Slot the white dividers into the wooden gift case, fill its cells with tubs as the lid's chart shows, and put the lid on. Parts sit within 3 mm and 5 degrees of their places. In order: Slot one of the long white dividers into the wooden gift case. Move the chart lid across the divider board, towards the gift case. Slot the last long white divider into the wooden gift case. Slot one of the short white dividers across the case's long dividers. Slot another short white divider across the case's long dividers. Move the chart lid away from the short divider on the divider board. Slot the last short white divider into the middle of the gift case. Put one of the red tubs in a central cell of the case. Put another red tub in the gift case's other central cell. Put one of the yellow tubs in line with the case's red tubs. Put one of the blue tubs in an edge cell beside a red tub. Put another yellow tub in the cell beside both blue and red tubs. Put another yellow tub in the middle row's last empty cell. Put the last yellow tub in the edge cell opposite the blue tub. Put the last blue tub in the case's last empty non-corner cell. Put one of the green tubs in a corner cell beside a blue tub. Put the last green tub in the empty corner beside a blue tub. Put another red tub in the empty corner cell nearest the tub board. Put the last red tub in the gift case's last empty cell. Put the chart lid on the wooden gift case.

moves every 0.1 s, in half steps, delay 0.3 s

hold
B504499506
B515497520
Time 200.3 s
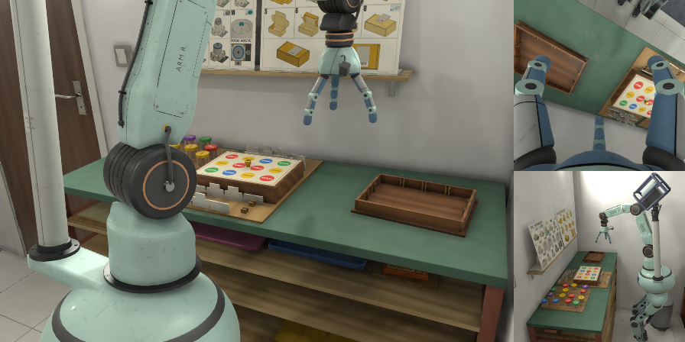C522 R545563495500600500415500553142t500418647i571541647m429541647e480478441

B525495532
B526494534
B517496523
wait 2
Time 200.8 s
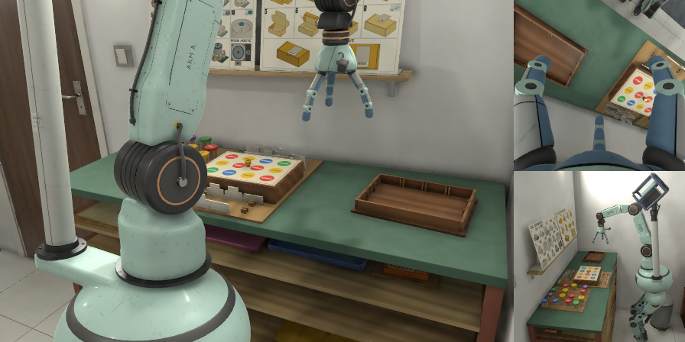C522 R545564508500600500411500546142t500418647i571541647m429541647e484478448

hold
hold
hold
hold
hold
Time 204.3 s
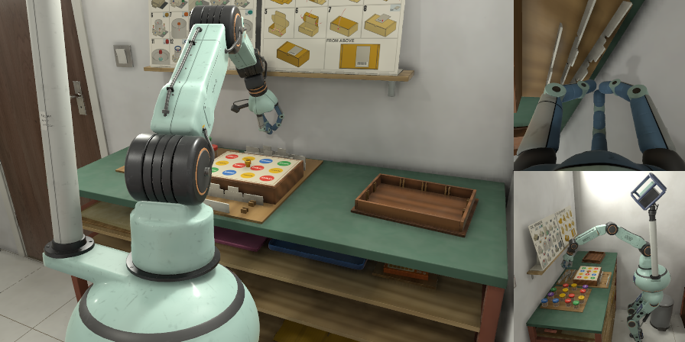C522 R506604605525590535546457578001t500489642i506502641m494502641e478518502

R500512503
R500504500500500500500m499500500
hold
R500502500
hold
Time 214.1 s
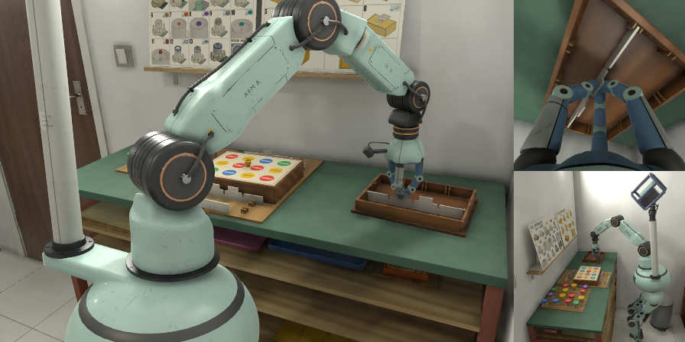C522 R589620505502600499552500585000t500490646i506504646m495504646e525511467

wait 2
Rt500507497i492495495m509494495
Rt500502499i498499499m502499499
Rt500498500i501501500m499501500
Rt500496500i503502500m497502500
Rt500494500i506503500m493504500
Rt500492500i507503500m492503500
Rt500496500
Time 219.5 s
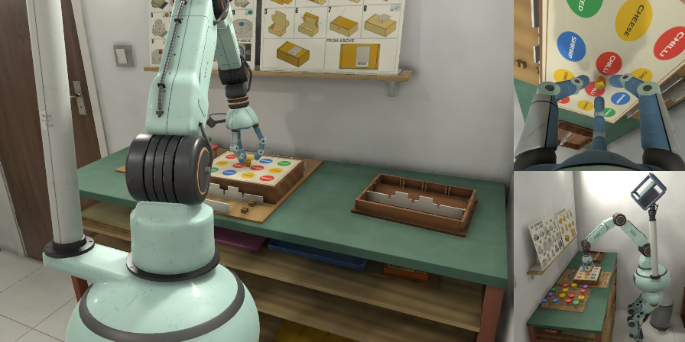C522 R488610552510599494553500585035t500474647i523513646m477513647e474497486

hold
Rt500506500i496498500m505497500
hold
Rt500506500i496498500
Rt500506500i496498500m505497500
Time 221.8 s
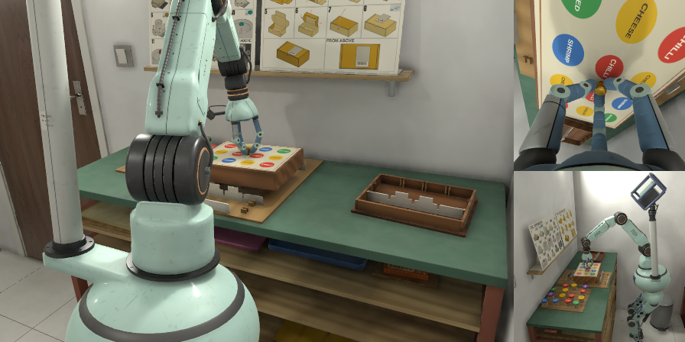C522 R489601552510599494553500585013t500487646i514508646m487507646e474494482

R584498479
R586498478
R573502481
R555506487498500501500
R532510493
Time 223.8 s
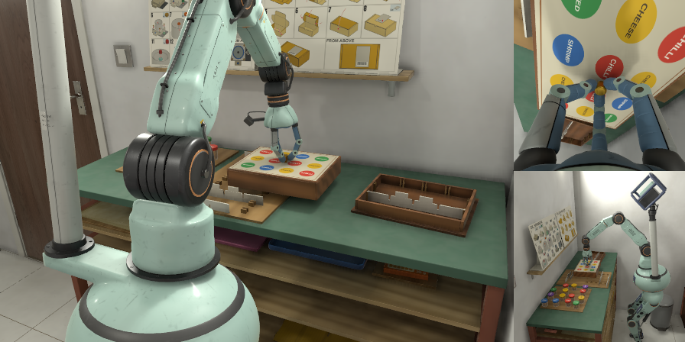C522 R516608546508599494555500584013t500487646i514508646m487507646e486496481

R500506500t500503499i496498498m504497498
Rt500499500i501500500m499501500
Rt500497500i503501500m497501500
Rt500495500i504502500m496502500
Rt500491500i506504500m494503500
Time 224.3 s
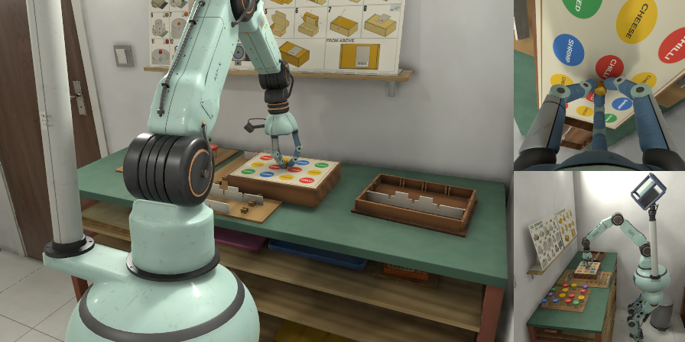C522 R516612545509599494555500584014t500487647i515509646m487508647e486498483

Rt500493500i504503500m496503500
Rt500496500i501501500
Ri499499500
hold
hold
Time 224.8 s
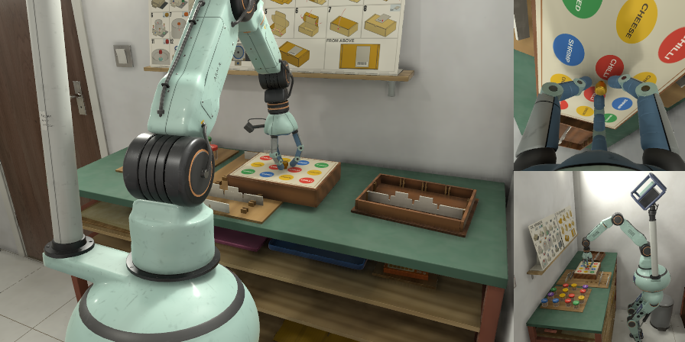C522 R516612545509599495555500584029t500478647i521512646m481511647e486498483

R500474500t500505500i496498500m504497500
R490452497
R458454487501498502500
R425470476502496503500t500503499i497498499m504498498
R404484472502494506500t500507497i492495496m509495496
R398494471502494506500t500501500i499500500m501500500
R397500472502494506500t500499501
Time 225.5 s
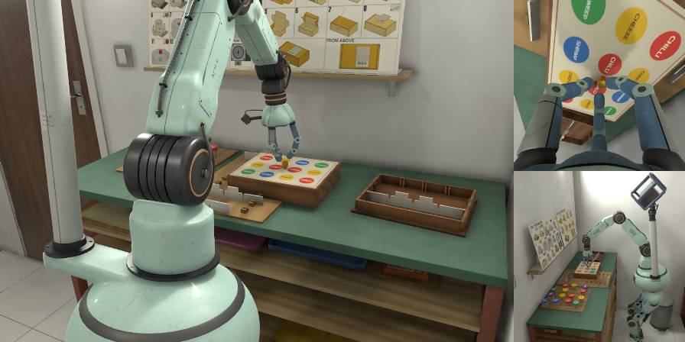C522 R512605544508600495554500584020t500482647i516509646m484509647e484493479

R398500471502494506500m496503502
R398500471503494508500
R403502470503494508500t500499500i501500501
R419512475502494506500
R440524483
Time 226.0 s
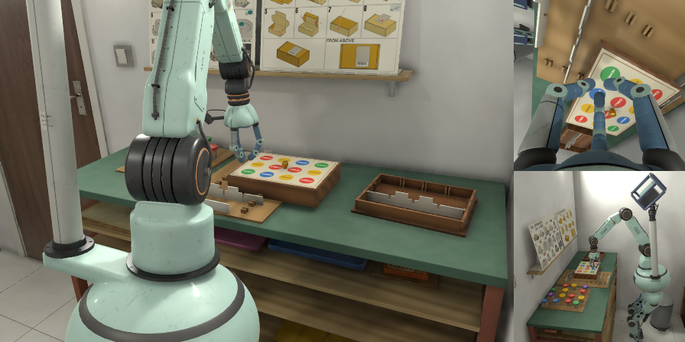C522 R485602537504600498549499587016t500484647i514508646m487508646e473485470

R468526491
R489522498
R498512501
R500506500
hold
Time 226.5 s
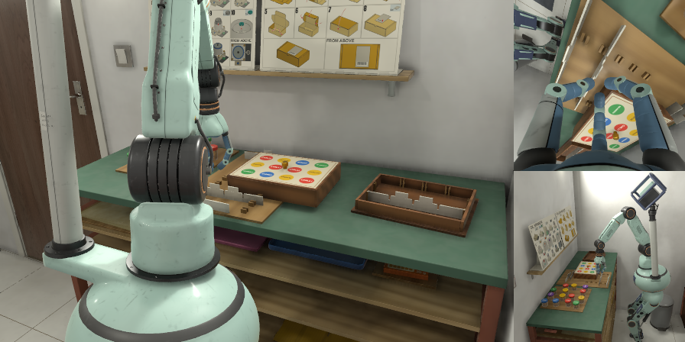C522 R465607531501600500546500589018t500483647i515509647m485509646e468484469

hold
hold
R502518499
R502536499
R503540500
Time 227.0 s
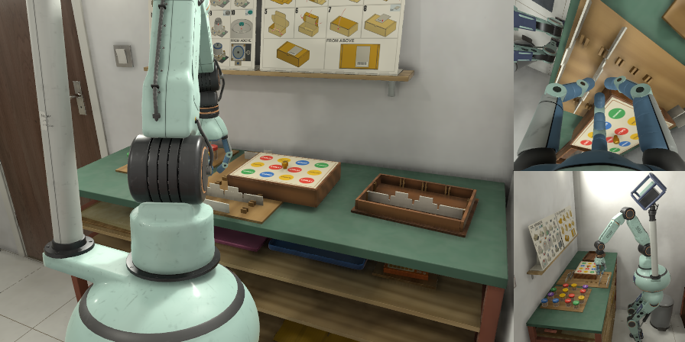C522 R465608531500600500546500589018t500483647i515509647m485509646e468484469

R500536500
R500528500
R500520500
R500510500
hold
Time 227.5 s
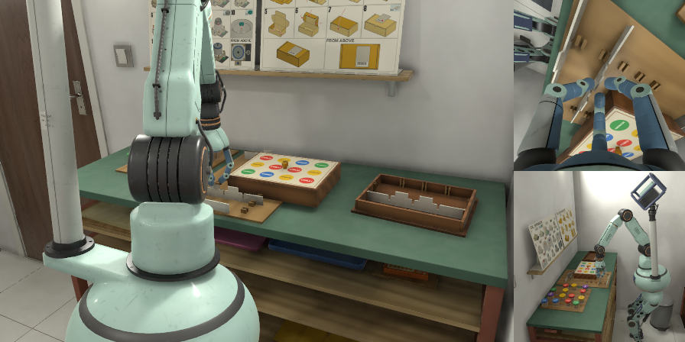C522 R466617531500600500546500589018t500483647i515509647m485509646e468488475

R500500500
Rt500505500i495497500m504497500
hold
Rt500505500i495497500
Rt500505500i495497500m504497500
Rt500505500i495497500m504498500
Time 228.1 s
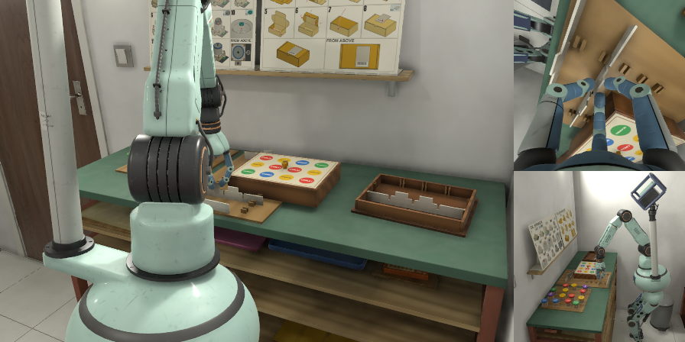C522 R466619531500600500546500589012t500486647i512507647m488507647e468488476

Rt500500499i497498500m504497500
Rt500499499i500500499m505497499
Rm505496499
Rt500505498i494496497m504497497
Rt500510496i489493494m508495494
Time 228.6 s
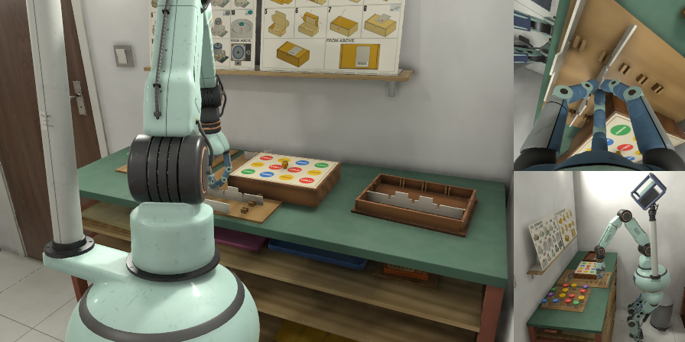C522 R466619531500600500546500589004t500488647i508505647m492505647e468488476

Rt500513494i484491491m512493491
Rm513492491
Rm512492492
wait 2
R500476500
R500446500
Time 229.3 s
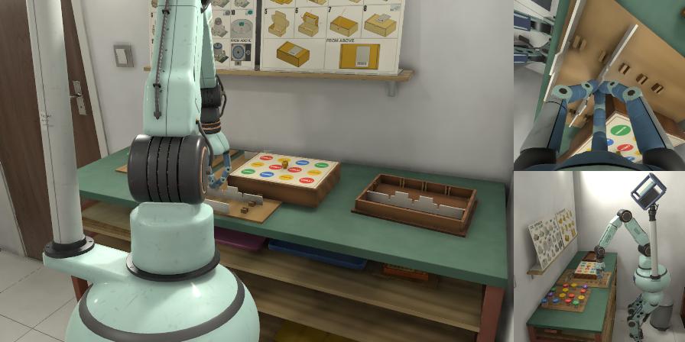C522 R466619531500600500546500589000t500490646i505504646m494504646e468488476

R502418499
R506406498
R532412496
R562434493500500503500
R588462491500502503500
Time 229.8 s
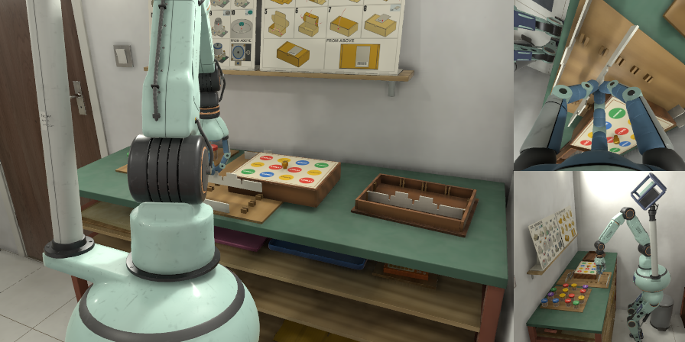C522 R466606531500600500546500589000t500490646i505504646m494504646e468484469

R600484490498502501500
R604492489498502501500
R604492489
R607492490500502500500
R607494490
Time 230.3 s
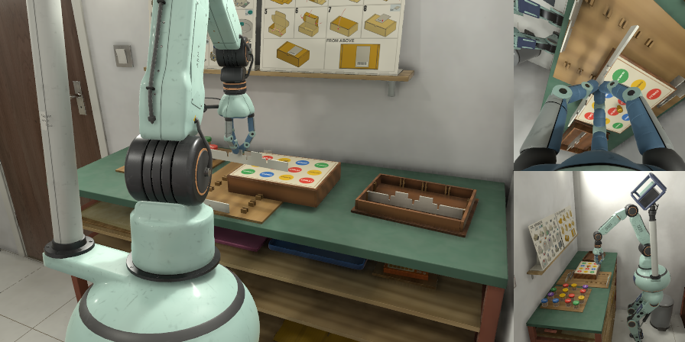C522 R486593529498600500547501588000t500490646i505504646m494504646e473479459

R606496488498502501500
R604496489
R604498489499502498500
R606498491499504498500
R606500491500504500500
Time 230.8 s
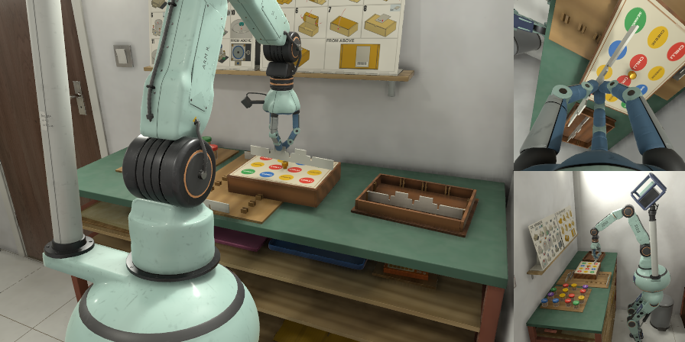C522 R516591526496600499548502587000t500490646i505504646m494504646e482482461

R607502490
R606502488498502501500
R606504488
R604506489500502500500
R607508490500502500500
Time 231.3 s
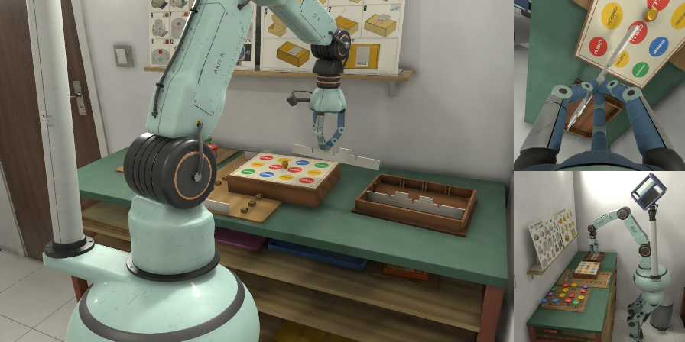C522 R545591523495600499550503586000t500490646i505504646m494504646e495488465

R607508490500502500500
R606508488500502500500
R606508488500502500500
R603512491500502500500
R587526493500502500500
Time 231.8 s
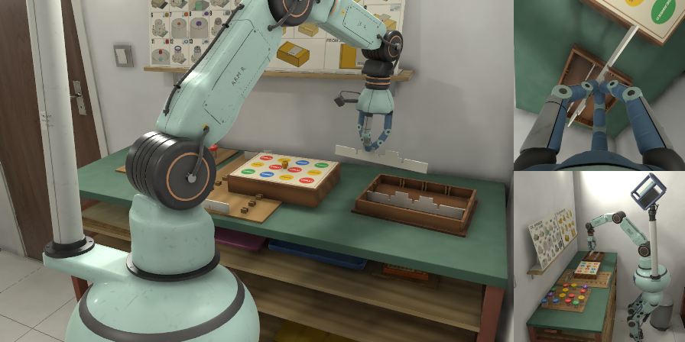C522 R573593520493600498552505585000t500490646i505504646m494504646e512500469

R565540494
R539552496
R517556500
R506544501
R500526500
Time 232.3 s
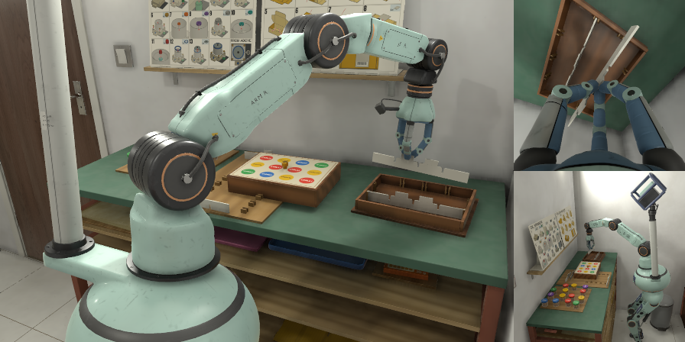C522 R596600518492600498553506585000t500490646i505504646m494504646e529520471

R500512500
hold
hold
hold
R500502500
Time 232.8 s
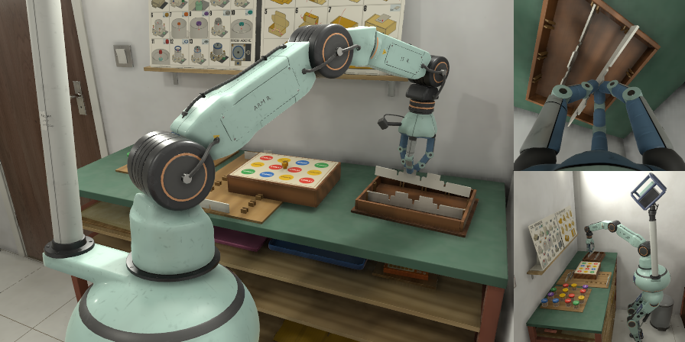C522 R598608518493600498553505585000t500490646i505504646m494504646e532525472

R500506500
R498510501500498497500
R500512503500496497500
R500510503
R500510500
R502508499
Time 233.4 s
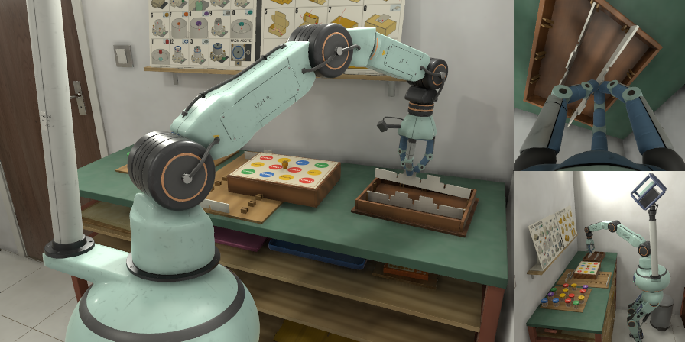C522 R597610518494600498552505585000t500490646i505504646m494504646e531525472

R503506498
R503506498499500498500
R502506499499500496500
R498508501498500494500
R498508501496500495500
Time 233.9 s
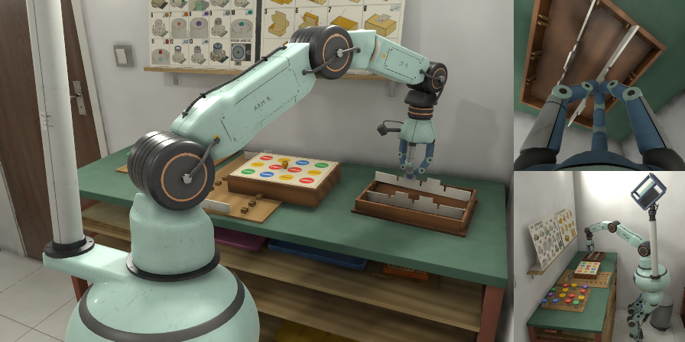C522 R598612518494600498552504585000t500490646i505504646m494504646e532526472

R497510502496500495500
R497510502
R498510501499500498500
R500510500
R500510500
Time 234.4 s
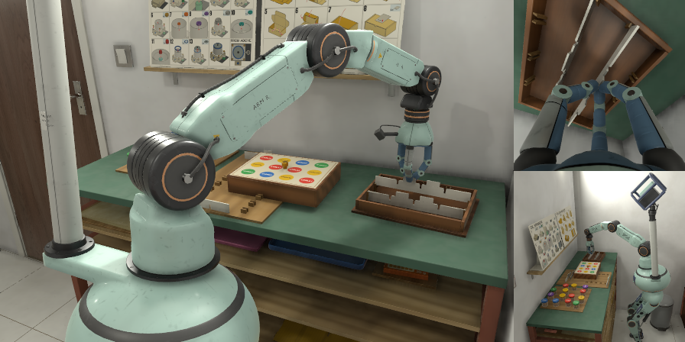C522 R597615518499600496552504585000t500490646i505504646m494504646e530525473

R500510500
R500512500
R500512500
R500510500
R500510500
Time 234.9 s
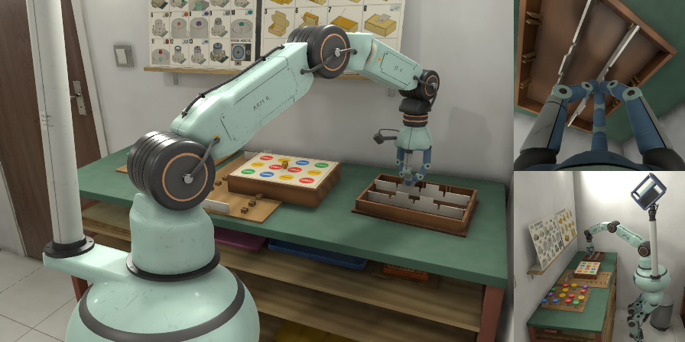C522 R597617518499600496552504585000t500490646i505504646m494504646e530526474

R500510500
R500508500
R500508500t500511495
R500500500
hold
hold
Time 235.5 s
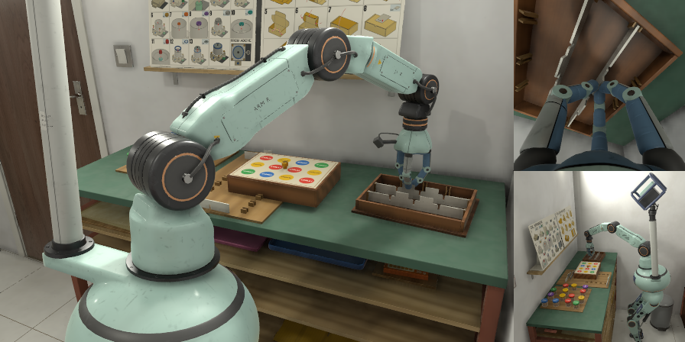C522 R597620518499600496552504585000t500490646i505504646m494504646e531527474

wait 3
Rt500506497i493496496m506496496
Rt500499500i499500500m501500500
Rt500498500i502501500m498501500
Rt500496500i504502500m497502500
Rt500493500i508504500m493503500
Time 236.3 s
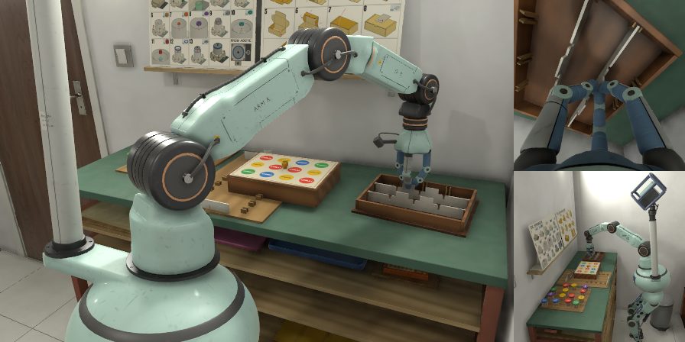C522 R597619518499600496552504585001t500490647i505505646m493504646e531527474

Rt500493500m494503500
Rt500497500i506502500m495503500
hold
Ri502500500
hold
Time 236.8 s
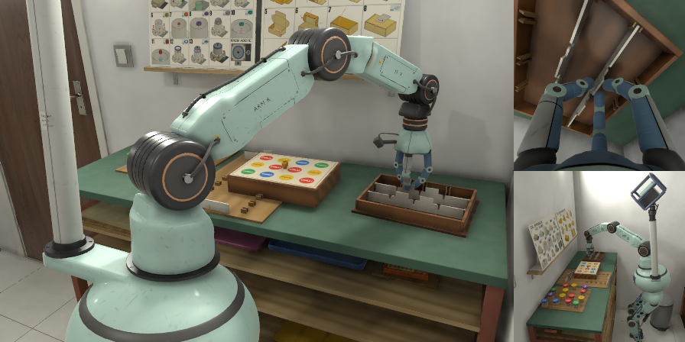C522 R597620518499600496552504585016t500482647i512508646m487508646e531527474

hold
R500476500
R496450501
R477430500
R452428499
R423448497
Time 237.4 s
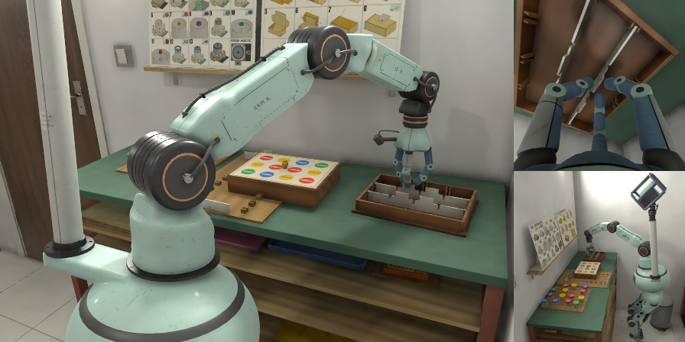C522 R597614518499600496552504585018t500482647i515509646m485509646e530524473

R404478499
R396492501
R394494499501498502500
R394492499
R394492499
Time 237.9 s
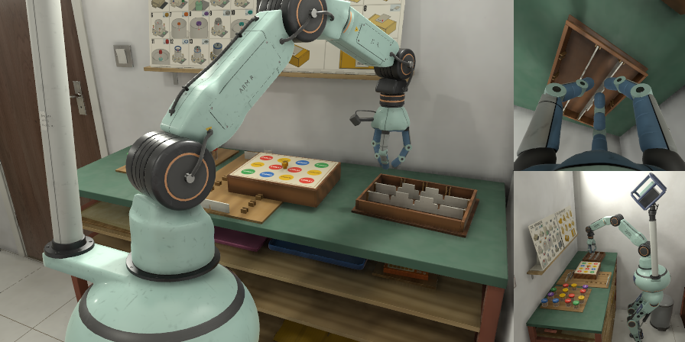C522 R579603518500600496552504585018t500482647i515509646m485509646e519508471

R394494499500500500500
R396494498
R396496498501498502500
R396498498
R394498499
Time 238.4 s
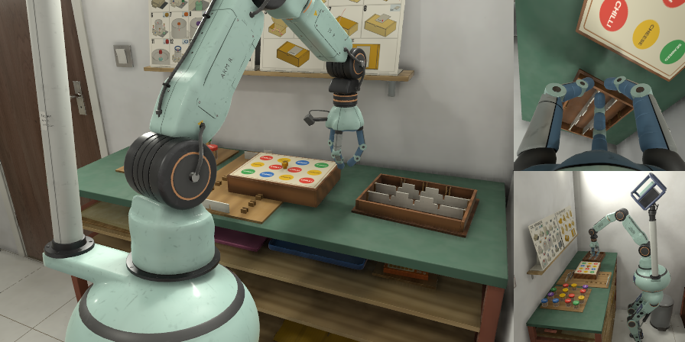C522 R550602517500600497551503586018t500482647i515509646m485509646e501492467

R394498499501500502500
R394500499
R396502498
R394504499
R394506499501498502500
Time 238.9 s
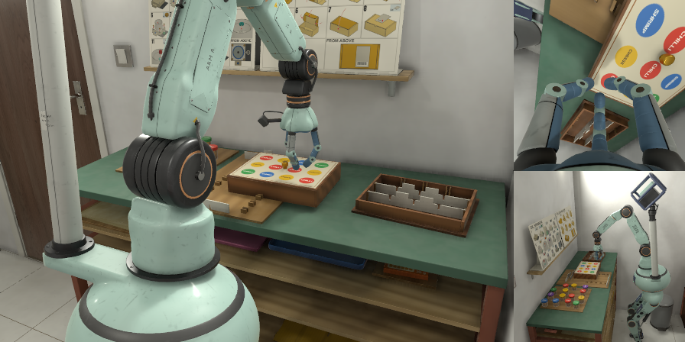C522 R521601517500600498551502586018t500482647i515509646m485509646e487483462

R394506499
R394506499
R394508499500500500500
R397508499
R397508499501500502500
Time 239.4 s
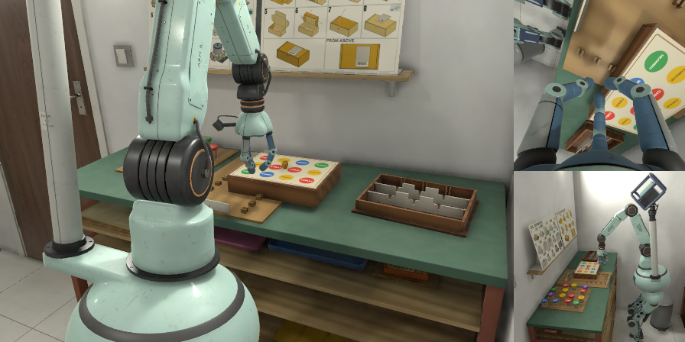C522 R492602516500600499550501587018t500482647i515509646m485509646e476479457

R403508500
R413508500501498502500
R433510500
R460514500501500502500
R486518501
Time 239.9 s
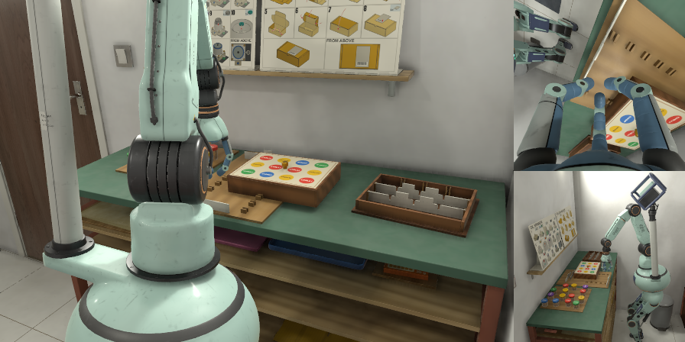C522 R465604516501600499550500587018t500482647i515509646m485509646e468478457

R497512500
R500506500
hold
hold
hold
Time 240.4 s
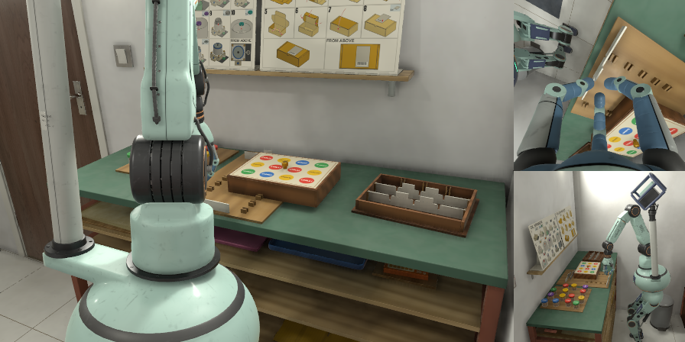C522 R457608516500600500549500587018t500482647i515509646m485509646e466479459

R500518500
R500538500
R500544500
R500540500
R500530500
R500520500
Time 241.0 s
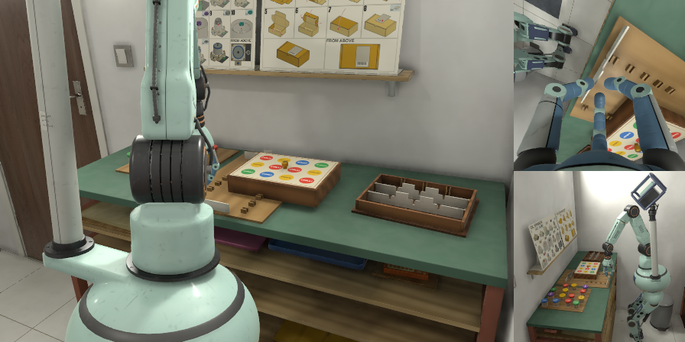C522 R457612516500600500549500587018t500482647i515509646m485509646e466480463

R502510499
hold
hold
Rt500505500i496498500m503498500
hold
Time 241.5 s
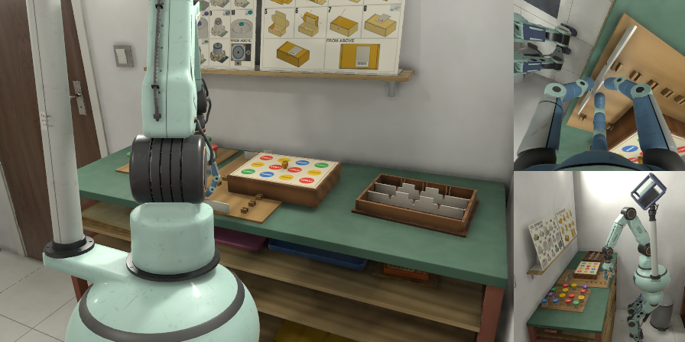C522 R457619516500600500549500587018t500482647i515509646m485509646e465483468

Rt500505500i496498500m503498500
Rt500505500i496498500m504497500
Rt500505500i496498500
Rt500505500i496497500m504498500
Rt500500499i500499500m504497500
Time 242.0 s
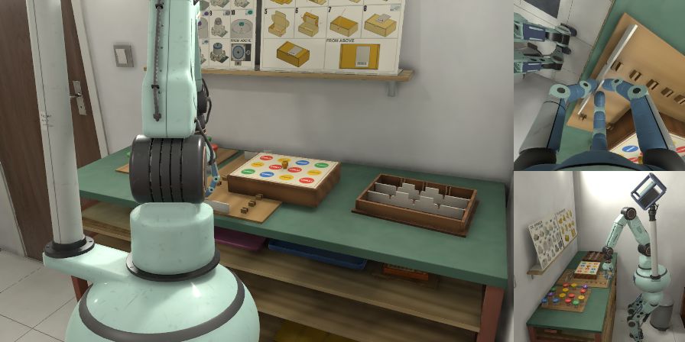C522 R457619516500600500549500587009t500488647i511506647m489507646e465483468

Rm505497500
Rm505496499
Rt500504498i496498498m502498498
Rt500509497i491495496m505496496
Rt500513495i487492492m509493493
